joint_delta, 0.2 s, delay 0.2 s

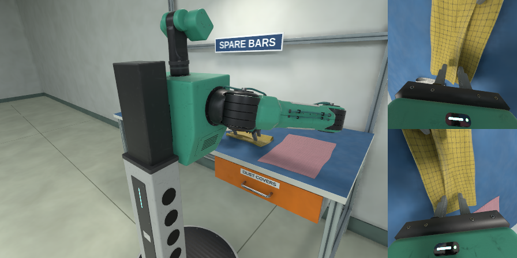R joints 76 29 -92 113 51 -86 0, 563 -67 832, 41 -2 -91, 91 -6 41, 28. L joints 74 31 -89 112 50 -84 -10, 573 73 831, 41 -2 -91, -91 5 -41, 28. Torso joints 580. Base. Camera -492 -593 1332, 67 65 -36, 69 -73 -5

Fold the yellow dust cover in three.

R511501510509515487499500 L512501511508518486497500 B500500500
